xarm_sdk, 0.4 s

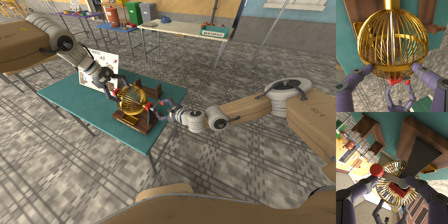R 502 -37 162, 76 50 -40, -64 51 -57, 47, tips 0 -32 146, 0 31 146. L 566 139 231, 15 -43 -89, 72 -57 39, 66, tips 0 42 146, 0 -41 147. Base. Camera 96 -12 593, 65 -10 -76, -16 -99 0
right.set_servo_cartesian([502.0, -36.7, 161.6, -125.3, 45.6, -83.4])
right.set_gripper_position(314)
right.move_thumb(0.0, -32.2, 146.1)
right.move_index(0.0, 31.0, 146.4)
left.set_servo_cartesian([565.7, 139.2, 231.1, 156.4, 13.0, 46.1])
left.set_gripper_position(446)
left.move_thumb(0.0, 42.3, 146.0)
left.move_index(0.0, -40.5, 146.5)
base.move(0.0, 0.0, 0.0)

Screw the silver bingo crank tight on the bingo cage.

right.set_servo_cartesian([505.2, -39.1, 151.5, -127.0, 45.3, -85.2])
right.set_gripper_position(319)
right.move_thumb(0.0, -33.5, 146.6)
right.move_index(0.0, 31.0, 146.3)
left.set_servo_cartesian([565.7, 138.7, 229.6, 156.5, 13.0, 46.1])
left.set_gripper_position(325)
left.move_thumb(0.0, 35.3, 146.0)
left.move_index(0.0, -37.1, 146.9)
base.move(-0.1, 0.1, 0.0)
